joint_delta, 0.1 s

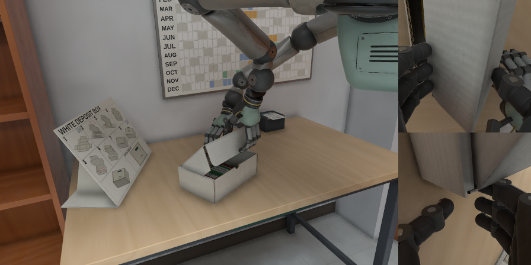R joints 73 30 -113 60 -31 34 46, 608 -121 56, -1 64 -77, 8 77 64, 22, tips 0 -21 145, 23 19 147, 0 19 146, -23 19 147. L joints 96 -6 -122 102 -63 -24 15, 473 -64 149, 40 -3 -91, 91 -5 40, 63, tips 0 38 144, 23 -42 147, 0 -42 146, -23 -43 146. Torso joints 856. Base. Camera -8 697 511, 61 -71 -35, -77 -63 -6

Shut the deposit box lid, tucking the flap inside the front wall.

R500499500499500501500501t500500500i500500500m500500500r500500500 L491505496472517519466491t500497500i500506500m500507500r500507500 B500500500
